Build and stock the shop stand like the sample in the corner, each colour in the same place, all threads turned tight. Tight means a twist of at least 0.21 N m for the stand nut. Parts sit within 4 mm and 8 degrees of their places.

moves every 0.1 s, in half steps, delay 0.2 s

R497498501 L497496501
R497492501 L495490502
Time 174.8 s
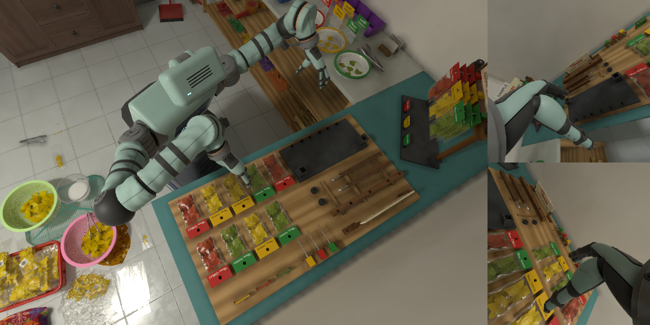C566 R502676319500600500579500438080t513490603i518589604m503590605e428647285 L564660405500600500421500562081t513510603i518411604m503410605e548663476

R495478502e494480506 L494478503e493478505
R494462503499500497500e487458511 L494462503499500497500e484456512
R490448506e483444514 L491448504e484444512
R491446504e487442515 L491444504e487442507
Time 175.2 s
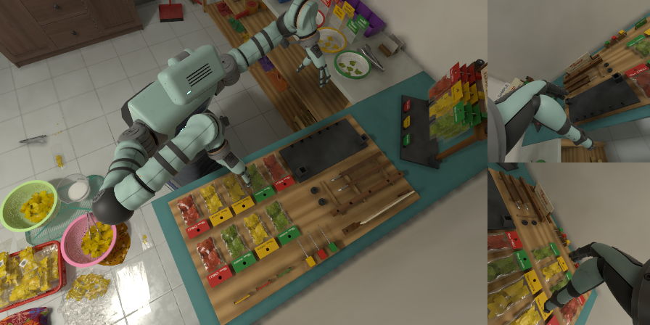C566 R501672319500600500578499438080t513490603i518589604m503590605e426642286 L563656405500600500421500562081t513510603i518411604m503410605e546658478

R497442501e487442518 L496440500e488440500
R501452498500500500500e492452514 L499452497e490450501
R501462498e492458509 L501460498e492458502
R499464497e492458509 L499464497e493458505
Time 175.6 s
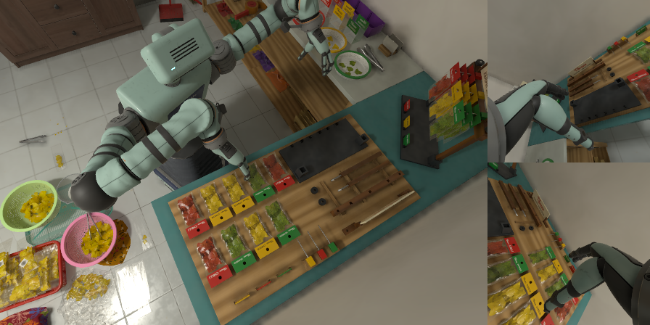C566 R500659320501600499579499438080t513490603i518589604m503590605e423629290 L562643406501600500421501562081t513510603i518411604m503410605e543645479

R498460499e491454511 L498458499498500499500e490454506
R497460501e493456512 L497458501e491454504
R497462501e495460509 L497462501e492458502
R499462497e495460509 L499462497e494456499
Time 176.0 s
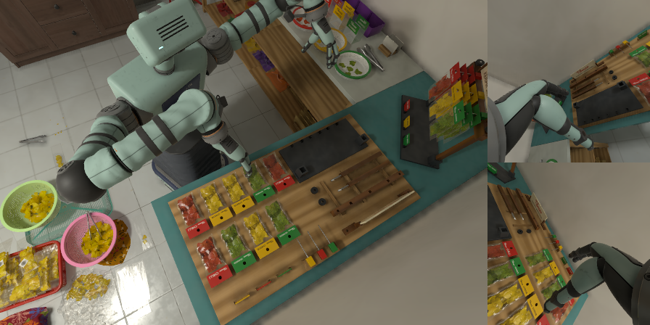C566 R501650320501600499578499438080t513490603i518589604m503590605e420619293 L562634405501600499421501562081t513510603i518411604m503410605e540635481

R499462497500500500500e494456510 L499462497e494454499
R499466497e497456510 L501464498502500501500e493456501
R501474498500500500500e498460508 L501472498e494458503
R501488498e500478504 L499486497e496474503
